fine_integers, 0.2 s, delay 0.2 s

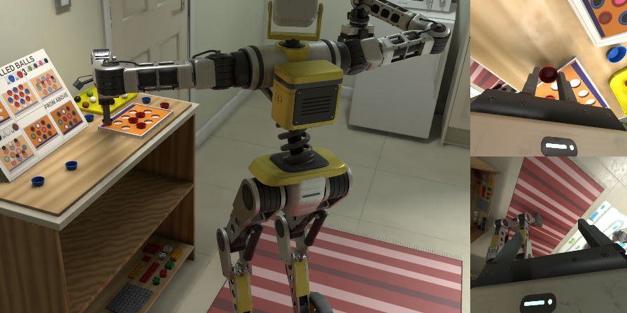R 279 -395 245, 0 0 -100, 0 -100 0, 110. L 380 495 81, 0 0 -100, 99 -13 0, 35. Base. Camera -1310 759 851, 80 -35 -48, -38 -92 4
27866,-39464,24453,31415,2,3,11000,38024,49497,8087,23583,20755,31,3497,0,0,0

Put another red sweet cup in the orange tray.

27870,-39471,24447,31418,0,-1,11000,45437,45067,6563,23579,20730,89,3195,-4,-1,-1
